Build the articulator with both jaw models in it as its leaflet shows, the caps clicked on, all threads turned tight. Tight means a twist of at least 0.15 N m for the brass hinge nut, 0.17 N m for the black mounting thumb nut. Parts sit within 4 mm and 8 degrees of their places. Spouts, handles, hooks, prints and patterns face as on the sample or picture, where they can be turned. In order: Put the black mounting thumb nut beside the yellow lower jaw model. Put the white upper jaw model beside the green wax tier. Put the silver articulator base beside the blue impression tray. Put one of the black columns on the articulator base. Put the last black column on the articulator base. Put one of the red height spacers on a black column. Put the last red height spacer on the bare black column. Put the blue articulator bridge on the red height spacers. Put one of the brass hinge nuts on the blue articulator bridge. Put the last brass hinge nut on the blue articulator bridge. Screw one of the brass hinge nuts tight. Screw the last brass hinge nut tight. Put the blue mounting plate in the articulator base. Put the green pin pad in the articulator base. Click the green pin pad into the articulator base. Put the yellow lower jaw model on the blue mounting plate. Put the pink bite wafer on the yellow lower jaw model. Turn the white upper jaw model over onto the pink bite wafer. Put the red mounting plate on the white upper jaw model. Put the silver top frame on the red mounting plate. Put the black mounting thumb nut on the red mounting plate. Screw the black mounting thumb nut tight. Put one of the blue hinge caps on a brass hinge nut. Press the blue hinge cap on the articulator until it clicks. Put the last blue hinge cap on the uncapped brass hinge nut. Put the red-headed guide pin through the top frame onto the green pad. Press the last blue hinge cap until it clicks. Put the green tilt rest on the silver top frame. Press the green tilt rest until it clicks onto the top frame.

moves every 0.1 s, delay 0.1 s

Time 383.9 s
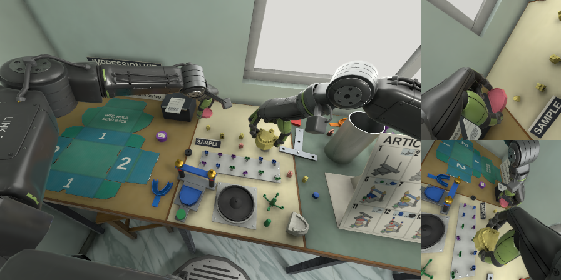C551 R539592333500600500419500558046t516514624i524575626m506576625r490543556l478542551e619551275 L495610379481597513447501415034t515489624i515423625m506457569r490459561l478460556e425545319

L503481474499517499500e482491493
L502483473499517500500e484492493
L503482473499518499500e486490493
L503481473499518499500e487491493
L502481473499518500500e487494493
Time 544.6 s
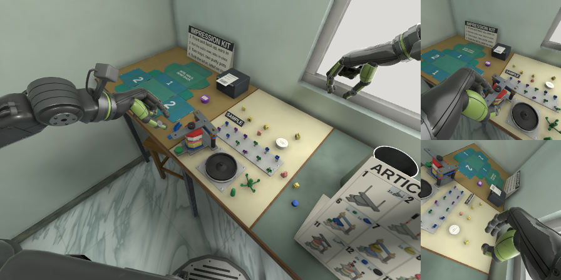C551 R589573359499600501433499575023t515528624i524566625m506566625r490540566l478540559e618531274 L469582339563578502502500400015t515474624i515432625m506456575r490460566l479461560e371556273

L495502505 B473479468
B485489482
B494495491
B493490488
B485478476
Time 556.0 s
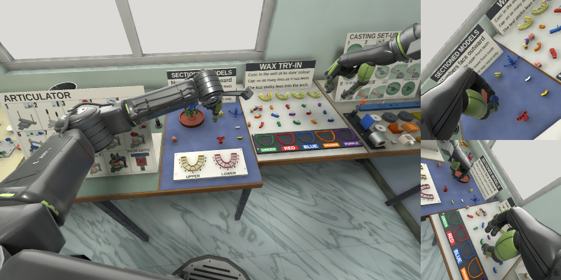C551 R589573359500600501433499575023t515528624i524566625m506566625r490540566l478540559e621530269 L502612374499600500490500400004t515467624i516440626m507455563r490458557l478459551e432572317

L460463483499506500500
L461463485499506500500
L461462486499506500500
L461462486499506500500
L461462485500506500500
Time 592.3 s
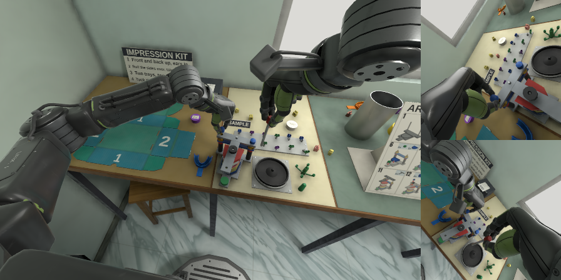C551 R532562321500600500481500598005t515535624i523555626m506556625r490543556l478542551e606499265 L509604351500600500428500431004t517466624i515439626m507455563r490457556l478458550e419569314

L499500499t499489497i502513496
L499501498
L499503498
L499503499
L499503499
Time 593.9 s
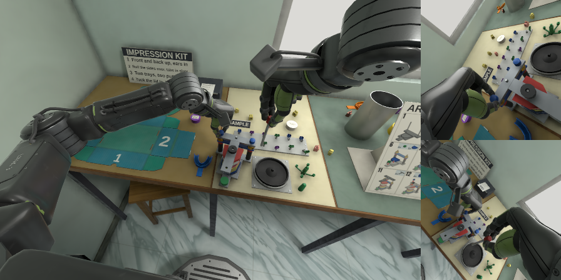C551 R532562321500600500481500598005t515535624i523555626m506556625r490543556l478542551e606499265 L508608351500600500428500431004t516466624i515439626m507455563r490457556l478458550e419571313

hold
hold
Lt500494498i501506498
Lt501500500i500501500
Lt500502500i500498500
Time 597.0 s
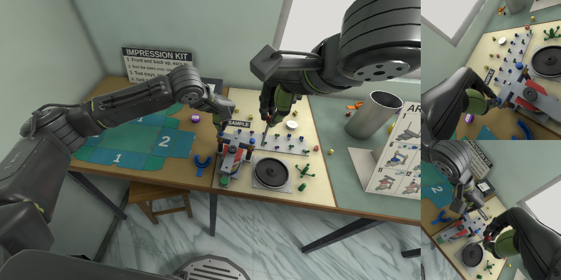C551 R532562321500600500481500598005t516536624i524555625m506555625r490543556l478542551e606499265 L509604351500600500428500431000t514460625i517449625m507456571r490460564l479461557e419570314

L500501499m500500498
L500503499i501505499r500499498
L500504499
L499503499m500500499l500500499
Lt501492498i502509497
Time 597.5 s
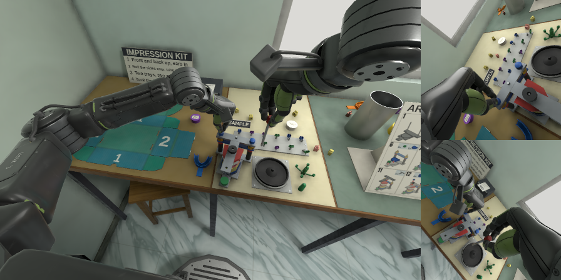C551 R532562321500600500481500598005t516536624i524555625m506556625r490543556l478542551e606499265 L509605351500600500428500431000t515459624i517448626m507456569r490459561l479460555e419570314

Li501509497m500500501r500500501l500500501
Li501510497
hold
L499504500
L498506500
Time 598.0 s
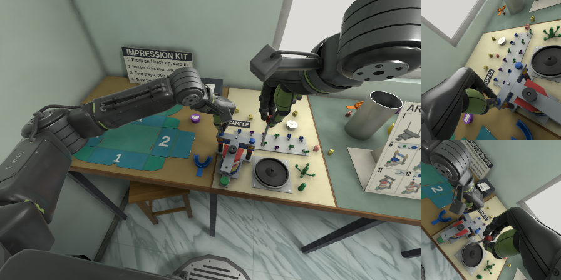C551 R532562321500600500481500598005t516536624i524555625m506556625r490543556l478542551e606499265 L509605351500600500428500431000t514459625i517449626m507456570r490459562l479460556e419570314

L497508500
L496509501
L497509501
hold
hold
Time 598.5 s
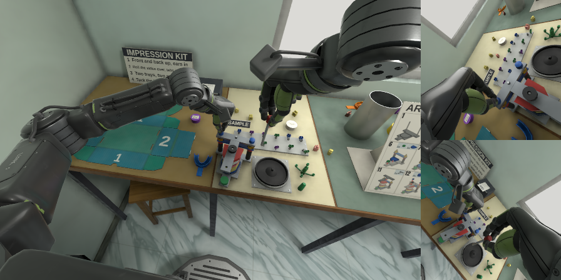C550 R532562322500600500481500598005t516536624i524555625m506556625r490543556l478542551e606499266 L509605352501600500428501431000t515459625i517449625m507456570r490459562l479460556e419571315

L497510500
L496512500
L495514500
L495516501
hold
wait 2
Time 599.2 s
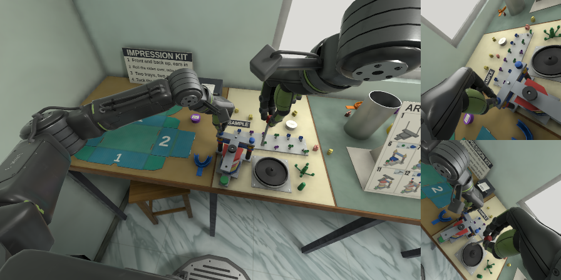C550 R532562322500600500481500598005t516536624i524555625m506556625r490543556l478542551e606499267 L509605353501600501428502431000t515459625i517449626m507456570r490459562l479460556e418571315

L495518501
L494520501
L494522501
L494523502
L494523502
hold
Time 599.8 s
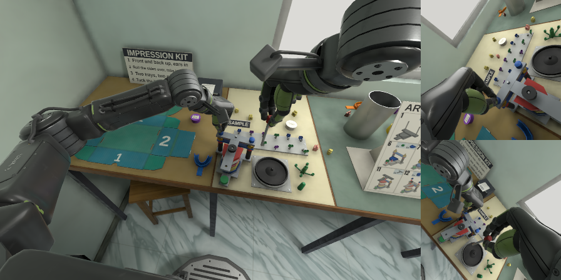C550 R532562322500600501481499598005t516536624i524555625m506556625r490543556l478542551e606499267 L509605353502600501427502431000t515458624i517448626m507456570r490459562l479460556e418571315

hold
L497508500
R499501503 L500493499
R494504502 L499482500
R488507499501499500500 L495474499t501491497
R478514496501498500500 L488469499t502489496i502511496e490482501
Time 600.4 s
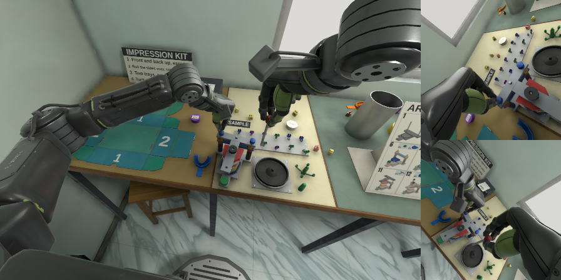C551 R532563321500600500481500598005t516536624i524555625m506556625r490543556l478542551e605499266 L508602351500600499428499431000t514459625i517449626m507456570r490459562l479460556e419569314

R470520495 L482466499t502488496i502512496l500500499
R466525497500498500500 L478468502t502487495i502513495m500500499r500500499
R467527499e469502527 L478473504i502514495
R475526499500499501500e474504523 L484479503t501497499i500502499
R485522498 L490486501t501498500i499499500m500500502r500500502l501501502
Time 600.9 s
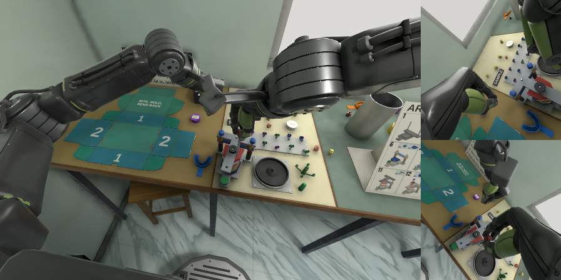C551 R515576321500600500478500597005t516536624i524555625m506556625r490543556l478542551e589499280 L498585353500600500428500431000t514460625i518451625m507456569r490459561l478460555e412559313

R494515498 L497492499t501495499i499503499m500500503
R499509498 Lt501494498m500500501r500500501l501500501
R501504498 Li501506498m500500499r499500499l500499499
Li501505498m500500498
Rt499506498i498495498 Lr500500498l500500499
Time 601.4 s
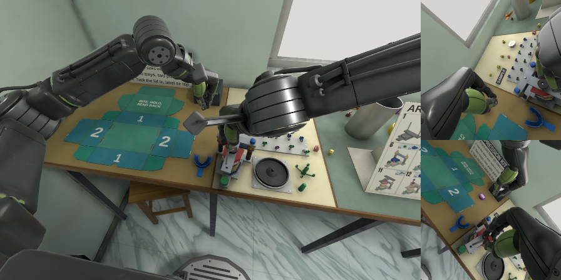C551 R512583320499600500478499597005t516536624i524555625m506556625r490543556l478542551e586501283 L497582353500600500428500431000t514459624i517448626m507456570r490459563l479460557e411559313

Lm500500499l500500499
hold
R502500497501500500500 Lm500500499
R503502496502500500500 Lt501496499
R503503496503500501500
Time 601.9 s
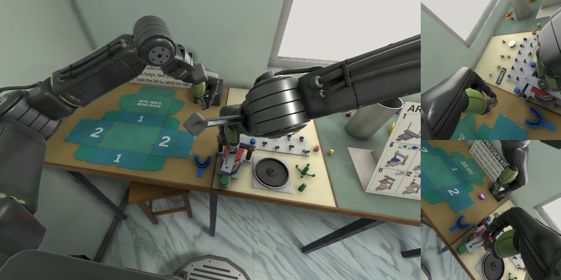C551 R512583320499600501478499597005t515535624i523555625m505556625r490543556l478542551e587501283 L497583353500600499428500431000t514458624i517448626m507456569r490459561l478460555e411559313

R502503497 Li501504499
R501504498 Lt501496498
R501504499
R501504499
R501504499
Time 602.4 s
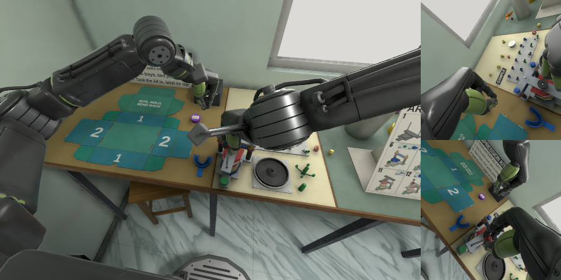C551 R513586319498600504478496597005t515535624i523555625m505556625r490543556l478542551e587503285 L497583353500600499428500431000t514459624i517448626m507456568r490459561l478460555e411559313

R500503498
R500501498
hold
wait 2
R501501499
R501503499 Lt501497499
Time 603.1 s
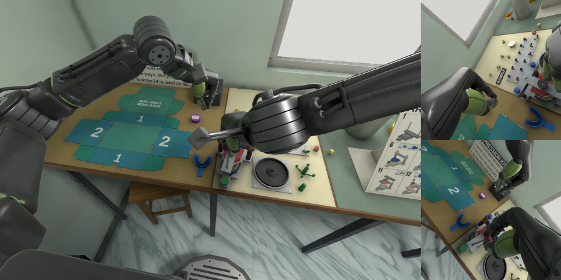C551 R513587319499600504478496597005t515535624i523555625m505556625r490543556l478542551e587504285 L497583353500600499428500431000t514459624i517448626m507456568r490459561l478460555e411559313

R500507499499500500500
R500511498 Li501503499
R500514499e496507507
R501516499e495508507
R501517499 Li500503499
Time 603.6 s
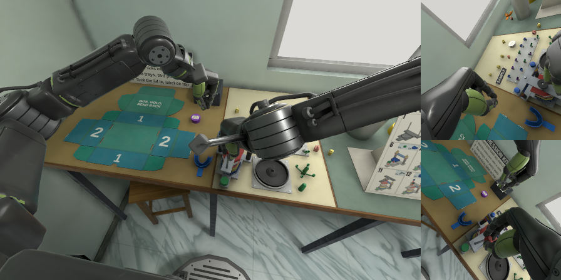C551 R513593319499600503477497597005t515535624i523555625m505556625r490543556l478542551e585507288 L497583353500600499428500431000t514459624i518448626m507456568r490459561l478460555e411559313

R501518499
R501518499
R500516499
R500514499
R501511498
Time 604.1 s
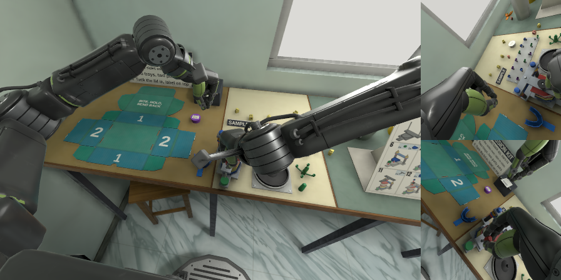C551 R513602319499600502477497597005t515535624i523555625m505556625r490543556l478542551e584513292 L497582353500600499428500431000t514459624i518448626m507456568r490459561l478460555e411559313

R501507498
hold
R500500499t501507498i499496499
hold
R501500499
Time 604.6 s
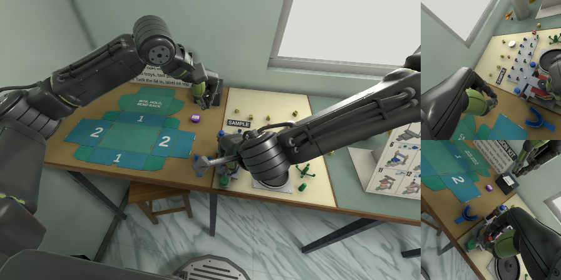C551 R513606319499600503478497597005t515535624i523555625m505555625r490543556l478542551e584516294 L497582353500600500428500431000t514459624i518448626m507456568r490459561l478460555e411559313

hold
Rt501505499i500497499
Rt500502500i500499500m500499500
Rt500499500i500501500m500501500
Rt500497500i500503500m500504500
Rt500495500i500505500m500506500
Rt500494500i500509500m500508500r500499502l501498503
Rt500498500i500507500m501505500r500498506l500499503
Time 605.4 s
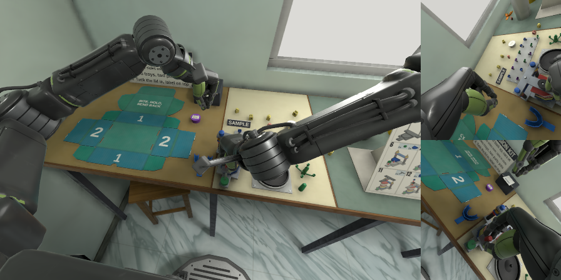C551 R513606319499600502478497597011t515532624i524558626m505559625r490543556l478542551e584517294 L497582353500600499428500431000t514459624i518448626m507456568r490459561l478460555e411559313

Ri500504500r500499504l501498505
Rr500499503l500499502
R500495499i500499500r500500502l500500502
R501490499l500500502e500490495
R503483499r500500502
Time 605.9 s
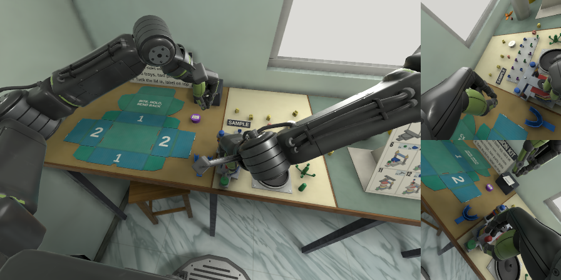C551 R513605319499600503477497597019t515530624i524564626m506564625r490541562l478540556e584515293 L497582353500600499428500431000t514459624i518448626m507456568r490459561l478460555e411559313

R507479499r500500502
R517480500500501500500r500500502l501500502
R528484502r500500502
R536490503500502500500e532494477
R538494503500502500500r500499501l500499501e531497477
